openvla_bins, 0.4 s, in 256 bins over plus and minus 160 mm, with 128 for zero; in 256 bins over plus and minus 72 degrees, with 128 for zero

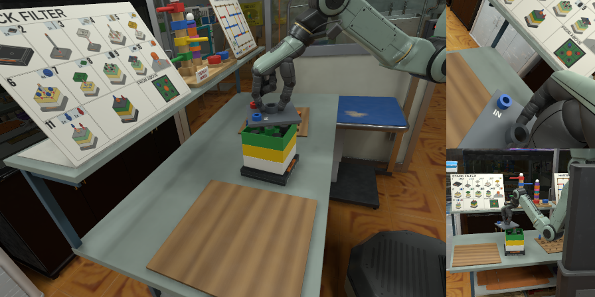R 128 -114 638, 10 86 50, -99 6 10, 15, tips 20 34 148, 20 81 150, 8 54 76, -13 52 68. Base. Camera 494, -12 -86 -50

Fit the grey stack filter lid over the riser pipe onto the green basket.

129 106 149 131 151 143 0 128 128 128 128 128 128 128 128 128 128 128 128 128 128 128
